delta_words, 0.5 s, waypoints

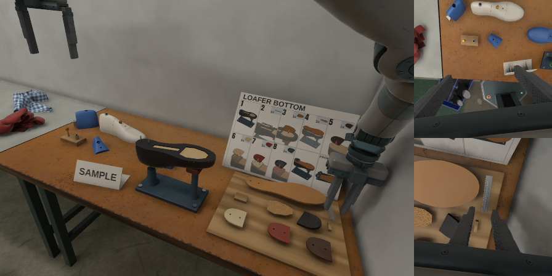R 425 466 483, 0 100 0, 94 0 -33, 35. L -475 145 750, 0 100 0, 99 0 -16, 128. Base. Camera 521, 4 48 88, 100 -9 0

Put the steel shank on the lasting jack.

R down 10 ccw 1 close 4 L right 0 tipaway 0 B500500500
